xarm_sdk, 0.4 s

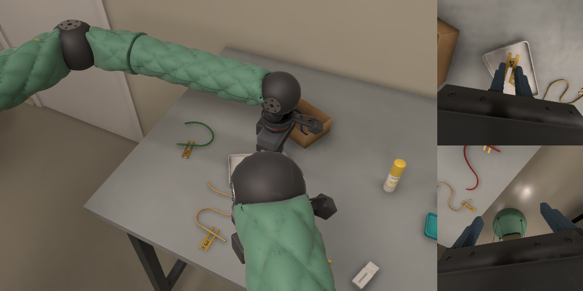R 680 -162 187, 0 0 -100, 0 -100 0, 110. L 888 108 46, 0 -1 -100, -86 -52 0, 19. Camera 530 -376 759, 27 62 -74, 88 -46 -6
right.set_servo_cartesian([680.5, -161.8, 187.0, 179.9, 0.1, 0.0])
right.set_gripper_position(850)
left.set_servo_cartesian([887.7, 108.0, 46.2, 179.9, -0.5, -59.0])
left.set_gripper_position(144)

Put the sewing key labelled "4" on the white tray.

right.set_servo_cartesian([680.8, -162.1, 186.5, 179.9, 0.1, 0.0])
left.set_servo_cartesian([885.9, 118.2, 44.3, 179.9, -0.2, -59.0])
left.set_gripper_position(0)
